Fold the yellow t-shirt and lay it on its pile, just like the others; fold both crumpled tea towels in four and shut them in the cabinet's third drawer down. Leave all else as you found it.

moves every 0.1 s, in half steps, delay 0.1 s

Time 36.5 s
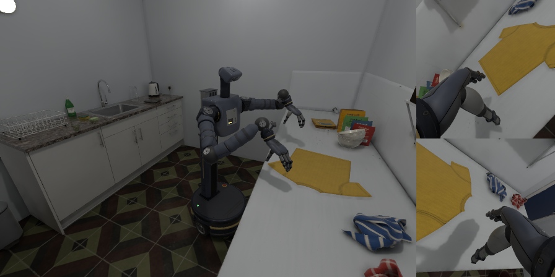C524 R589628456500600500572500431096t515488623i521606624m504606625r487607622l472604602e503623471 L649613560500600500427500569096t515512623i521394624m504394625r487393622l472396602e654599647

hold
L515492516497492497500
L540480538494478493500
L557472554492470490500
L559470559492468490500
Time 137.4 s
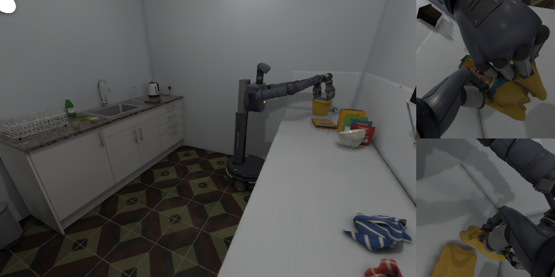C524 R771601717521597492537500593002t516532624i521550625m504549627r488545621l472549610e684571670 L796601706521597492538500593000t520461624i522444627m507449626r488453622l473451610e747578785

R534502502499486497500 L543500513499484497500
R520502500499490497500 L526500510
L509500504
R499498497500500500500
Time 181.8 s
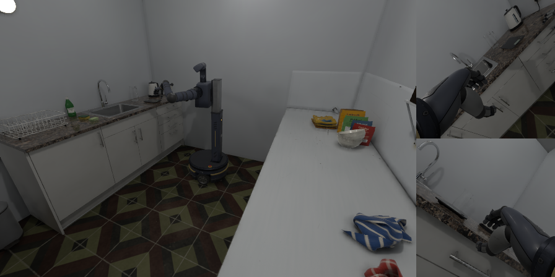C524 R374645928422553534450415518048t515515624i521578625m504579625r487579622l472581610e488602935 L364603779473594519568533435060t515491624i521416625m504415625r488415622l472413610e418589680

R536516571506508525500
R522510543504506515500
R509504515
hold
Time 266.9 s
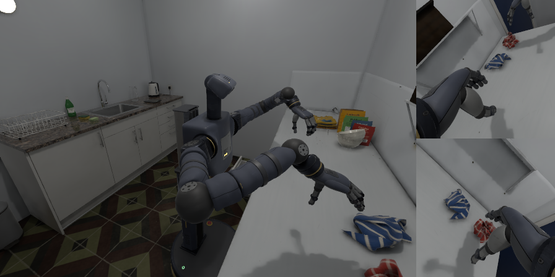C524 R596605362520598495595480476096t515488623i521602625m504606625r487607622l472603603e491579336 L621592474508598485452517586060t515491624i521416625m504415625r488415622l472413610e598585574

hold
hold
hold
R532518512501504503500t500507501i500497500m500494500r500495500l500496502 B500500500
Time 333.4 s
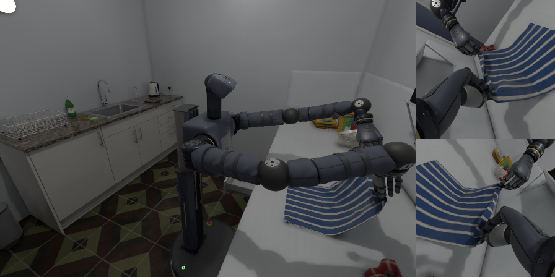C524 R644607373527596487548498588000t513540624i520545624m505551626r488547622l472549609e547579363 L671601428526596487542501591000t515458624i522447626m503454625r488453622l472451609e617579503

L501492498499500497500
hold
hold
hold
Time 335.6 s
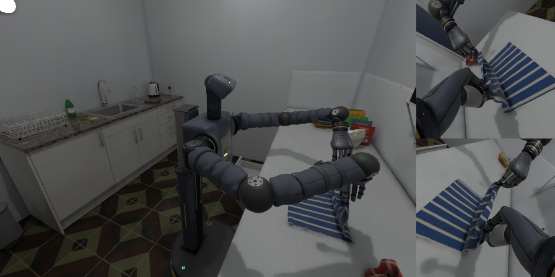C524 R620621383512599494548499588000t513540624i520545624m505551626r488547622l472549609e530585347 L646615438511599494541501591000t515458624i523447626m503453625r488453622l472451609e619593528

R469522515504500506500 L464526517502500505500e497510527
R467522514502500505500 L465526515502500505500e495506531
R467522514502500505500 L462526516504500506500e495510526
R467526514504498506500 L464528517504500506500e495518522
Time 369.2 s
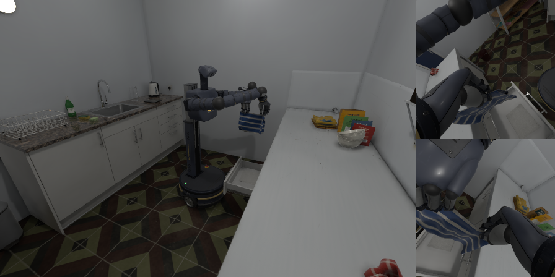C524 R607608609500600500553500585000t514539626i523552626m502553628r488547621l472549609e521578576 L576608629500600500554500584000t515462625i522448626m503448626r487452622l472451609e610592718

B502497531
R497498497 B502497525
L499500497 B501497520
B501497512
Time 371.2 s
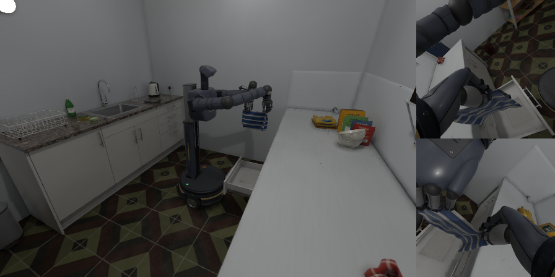C524 R616608624500600500543500590000t515540625i523553626m502552628r488547621l472549609e535578581 L582608640500600500543500590000t515461625i522448626m503448626r487452622l472451609e606592732

hold
hold
hold
hold
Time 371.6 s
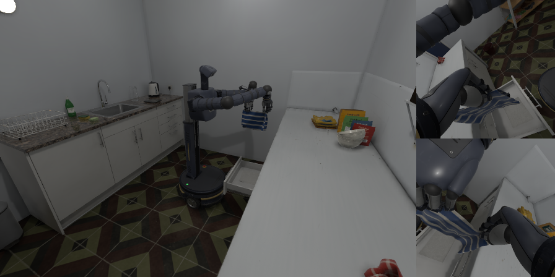C524 R616608624500600500543500590000t515540625i523553626m502552628r488547621l472549609e535578581 L582608640500600500543500590000t515461625i522448626m503448626r487452622l472451609e606592732

hold
hold
hold
hold
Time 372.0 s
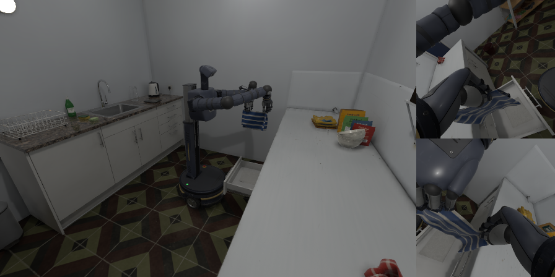C524 R616608624500600500543500590000t515540625i523553626m502552628r488547621l472549609e535578581 L582608640500600500543500590000t515461625i522448626m503448626r487452622l472451609e606592732

hold
hold
hold
hold
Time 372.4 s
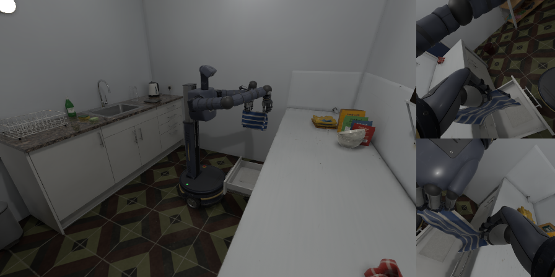C524 R616608624500600500543500590000t515540625i523553626m502552628r488547621l472549609e535578581 L582608640500600500543500590000t515461625i522448626m503448626r487452622l472451609e606592732

R500500500
R500504500 L500506500
R500512500e500512500 L500512500e500512500
R500520500e500522500 L500518500e500520500
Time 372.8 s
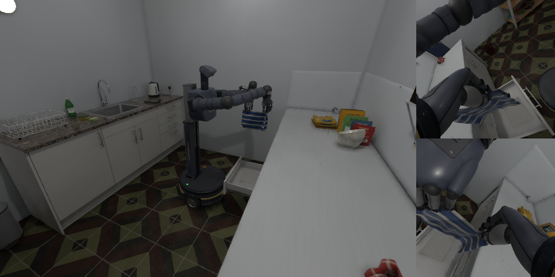C524 R616609624500600500543500590000t515540625i523552626m502552628r488547621l472549609e535579581 L582609640500600500543500590000t515461625i522448626m503448626r487452622l472451609e606593732

R500526500e500528500 L500524500e500526500
R500530500e500530500 L500530500e500530500
R500536500e500534500 L497538501e500536500
R500542500e500540500 L497542501e499540502
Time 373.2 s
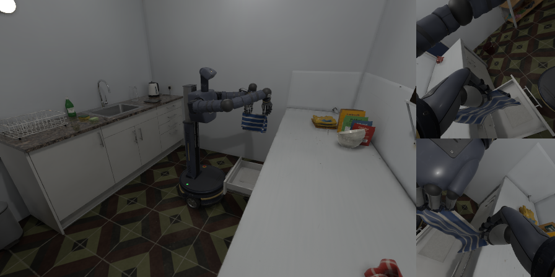C524 R616615624500600500543500590000t515540625i523552626m502552628r488547621l472549609e535586581 L582615640500600500543500590000t515461625i522448626m503448626r487452622l472451609e606599732

R500548500e499546497 L500548500e499546502
R500540500e500540500 L500540500e500540500
R500538500e500538500 L500540500e500538500
R498538499e500538500 L499538502e500538500
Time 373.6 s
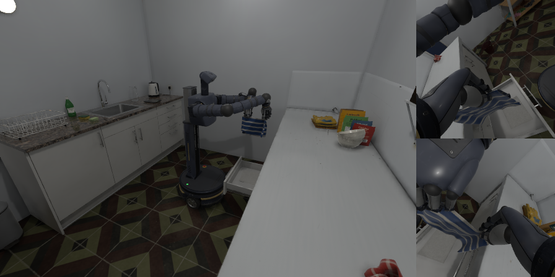C524 R616623624500600501543500590000t515540625i523553626m502552628r488547621l472549609e535592580 L582623640500600500543500590000t515461625i522448626m503448626r487452622l472451609e606606732

R498538499e500540500 L499538502e500540500
R500542500e500542500 L500542500e500542500
R500540500e500540500 L500540500e500540500
R500538500e500540500 L498540499e500540500
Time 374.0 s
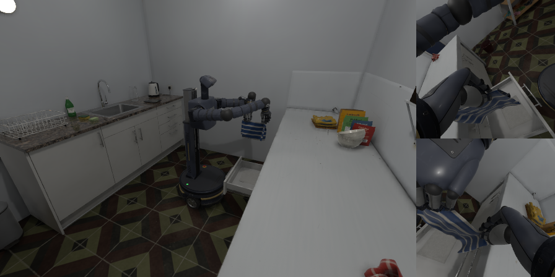C524 R616634624500600500543500590000t515540625i523552626m502552628r488547621l472549609e535603580 L582634640500600500543500590000t515461625i522448626m503448626r487452622l472451609e606617733

R500536500e500538500 L498536499e500538500
R500534500e500534500 L498534499e500534500
R500530500e499530502 L500530500e500530500
R500536500e499538502 L499536502e500538500
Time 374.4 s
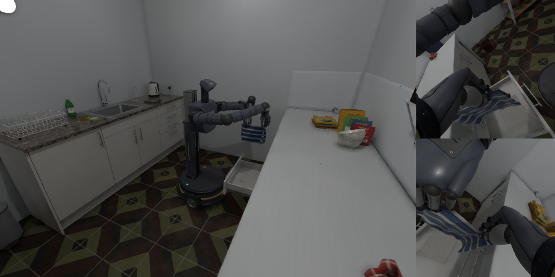C524 R616641624500600500543500590000t515540625i523553626m502552628r488547621l472549609e535611580 L582641640500600500543500590000t515461625i522448626m503448626r487452622l472451609e606625732

R500544500e500544500 L499542502e500544500
R500542500e500542500 L500542500e500542500
R500538500e500540500 L500540500e500540500
R500538500e500540500 L500538500e500540500
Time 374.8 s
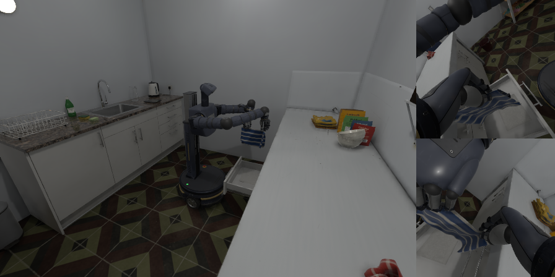C524 R616650624500600500543500590000t515540625i523552626m502552628r488547621l472549609e535620580 L582650640500600500543500590000t515461625i522448626m503448626r487452622l472451609e606634732

R500536500e500536500 L500536500e500536500
R500536500e500536500 L498536499e500536500
R500534500e500536500 L497534501e500534500
R500532500e500534500 L499532502e500532500
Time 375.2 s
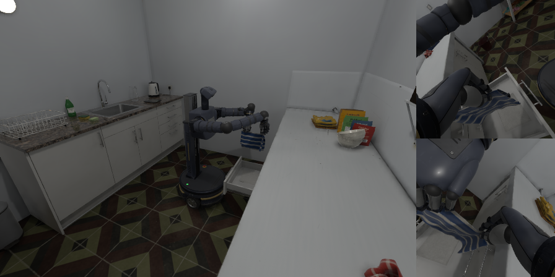C524 R616658624500600500543500590000t515540625i523553626m502552628r488547621l472549609e535628580 L582658640500600500543500590000t515461625i522448626m503448626r487452622l472451609e606642732

R500532500e500530500 L500532500e500532500
R500532500e500530500 L500532500e500532500
R500532500e500532500 L500532500e500530500
R500530500e497530501 L499530502e502532501
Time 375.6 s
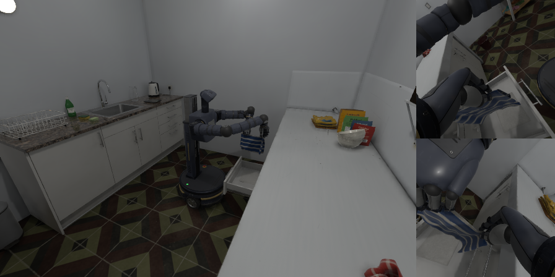C524 R616664624500600500543500590000t515540625i523552626m502552628r488547621l472549609e535633580 L582664640500600500543500590000t515461625i522448626m503448626r487452622l472451609e606647732

R498534499e499536502 L497534501e500536500
R500540500e500542500 L500540500e500542500
R500536500e500538500 L500538500e500538500
R500538500e500538500 L500538500e500536500
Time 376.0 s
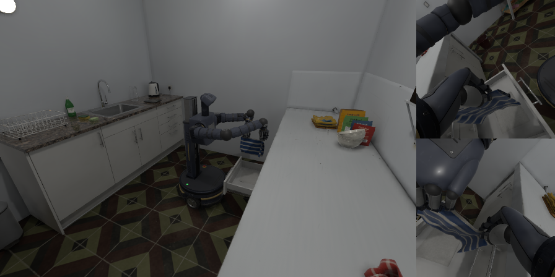C524 R616673624500600500543500590000t515540625i523552626m502552628r488547621l472549609e535643580 L582673640500600500543500590000t515461625i522448626m503448626r487452622l472451609e606657732

R500538500e500540500 L497538501e500538500
R500538500e500538500 L500536500e500536500
R500538500e500538500 L500538500e500538500
R500536500e500538500 L500538500e500538500
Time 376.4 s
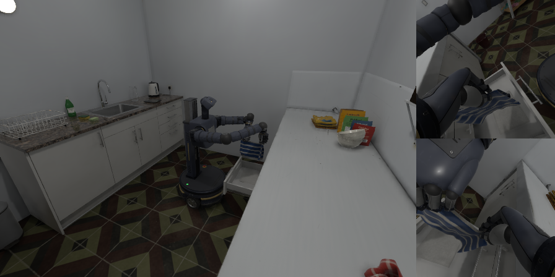C524 R616680624500600500543500590000t515540625i523553626m502552628r488547621l472549609e535649580 L582680640500600500543500590000t515461625i522448626m503448626r487452622l472451609e606663733

R500534500e500534500 L500534500e500534500
R500532500e500532500 L498532499e500534500
R500532500e500532500 L497532501e500532500
R500530500e500530500 L499530502e500530500
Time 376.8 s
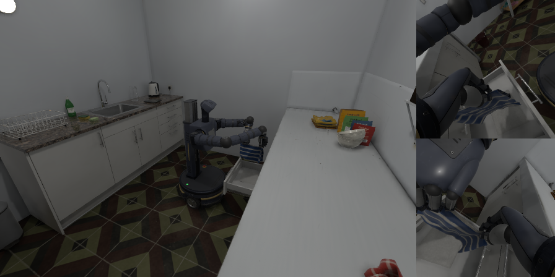C524 R616689624500600500543500590000t515540625i523553626m502552628r488547621l472549609e535659580 L582689640500600500543500590000t515461625i522448626m503448626r487452622l472451609e606672732

R500530500e500530500 L500530500e500530500
R500528500e501528503 L500528500e501530498
R500536500e499536502 L500536500e499534502
R500542500e500544500 L500542500e500542500
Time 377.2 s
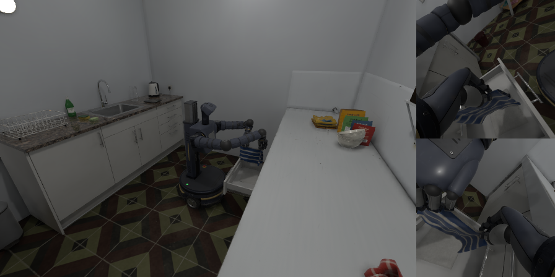C524 R616694624500600500543500590000t515540625i523553626m502552628r488547621l472549609e535663580 L582694640500600500543500590000t515461625i522448626m503448626r487452622l472451609e606677732

R500540500e500542500 L500540500e500542500
R500536500e500538500 L498536499e500538500
R500532500e500534500 L497532501e500534500
R500526500e499528502 L499526502e500530500
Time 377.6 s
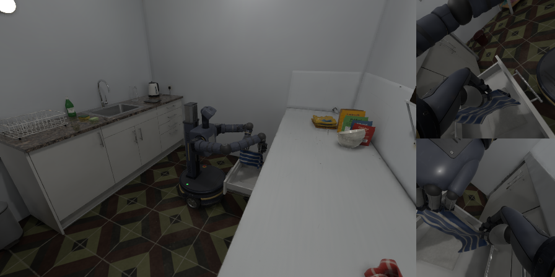C524 R616704624500600500543500590000t515540625i523552626m502552628r488547621l472549609e535674580 L582704640500600500543500590000t515461625i522448626m503448626r487452622l472451609e606688732

R500520500e501526503 L500522500e501526498
R500514500e501518503 L500514500e501518498
hold
hold
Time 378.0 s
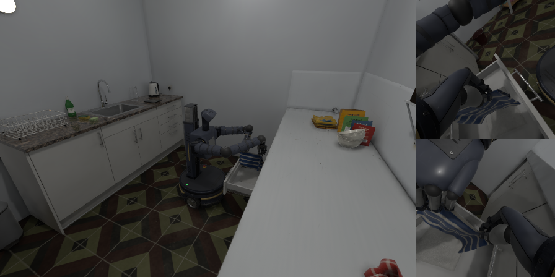C524 R616708624500600500543500590000t515540625i523552626m502552628r488547621l472549609e535678581 L582708640500600500543500590000t515461625i522448626m503448626r487452622l472451609e606691732

hold
hold
hold
L500502500
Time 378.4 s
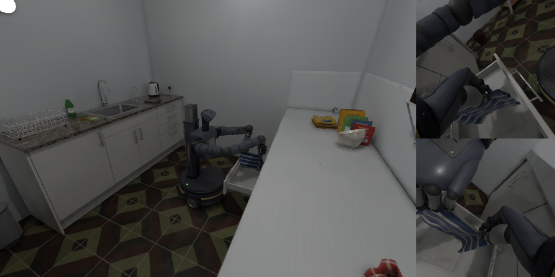C524 R616708624500600500543500590000t515540625i523552626m502552628r488547621l472549609e535678581 L582708640500600500543500590000t515461625i522448626m503448626r487452622l472451609e606691732

hold
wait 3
R491504472 L491504472
R482508442499500497500 L482508443499498497500
R478512427498500495500 L475512429
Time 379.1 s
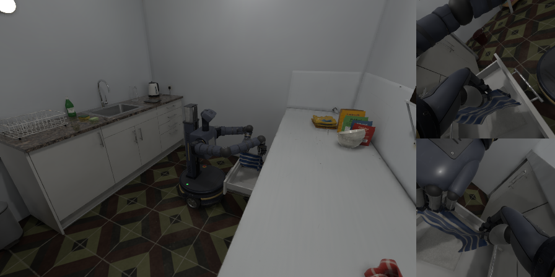C524 R615708620500600500543500590000t515540625i523552626m502552628r488547621l472549609e532679577 L581709636500600500543500590000t515461625i522448626m503448626r487452622l472451609e606691727

R478510431497498497500 L476510432498500495500
R479510434497498497500 L478510433
R480510432e473506472 L478510433497498497500
R478510431499498497500e472502474 L476512432
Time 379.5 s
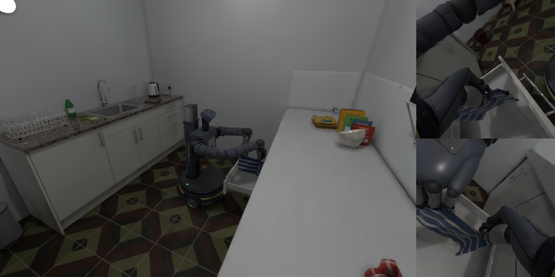C524 R610711605503600499542500591000t515540625i523553626m502552628r488547621l472549609e525681570 L577711621503600499543500590000t515461625i522448626m503448626r487452622l472451609e604690713

R479512436 L477514435497498497500
R480524443498500499500 L478524442e485502451
R483538451498500499500 L480536452e486506459
R482544457 L480542456
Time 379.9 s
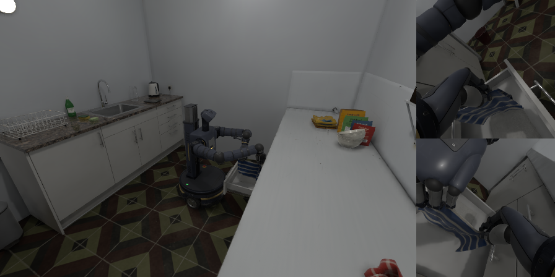C524 R606715592505600498542500591000t515540625i523553626m502552628r488547621l472549609e520684565 L572715608505600498542500591000t515461625i522448626m503448626r487452622l472451609e601691702

R483544460 L481546459
R488542473 L486544472
R495540487 L492540488
R497538497 L497540497
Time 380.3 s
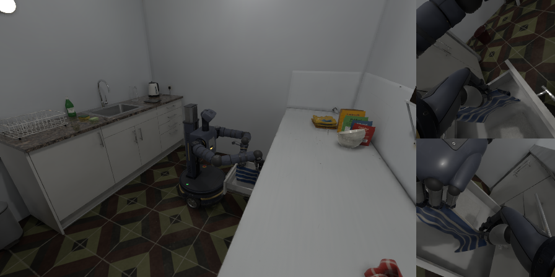C524 R603723585505600498541500591000t515540625i523553626m502552628r488547621l472549609e517688563 L569723601505600498542500591000t515461625i522448626m503448626r487452622l472451609e599694697

R499536497 L498540499
R504534506 L501536507
R509530515 L506528516
R509528519e507506503 L509526519
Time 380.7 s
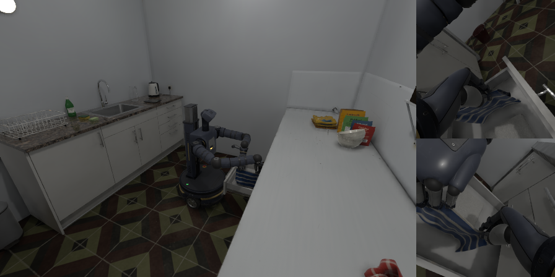C524 R603731584505600498541500591000t515540625i523553626m502552628r488547621l472549609e516692562 L569732601505600498542500591000t515461625i522448626m503448626r487452622l472451609e599699698

R511524520 L511526520
R513516525 L512518527
R516510533 L515510535e513500534
R516504538 L516504538
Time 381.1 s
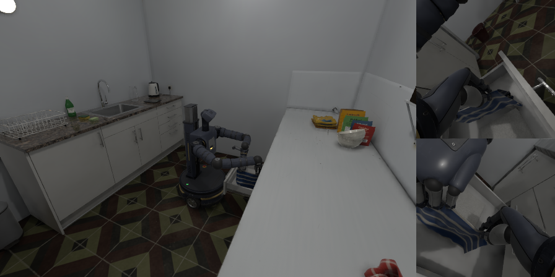C524 R605737589505600498541500591000t515540625i523553626m502552628r488547621l472549609e518694563 L571737605505600497542500591000t515461625i522448626m503448626r487452622l472451609e601702703

R516504538 L516504538
R517504536 L514504537
R517504536 L516504538
R517504536e516498514 L516504538
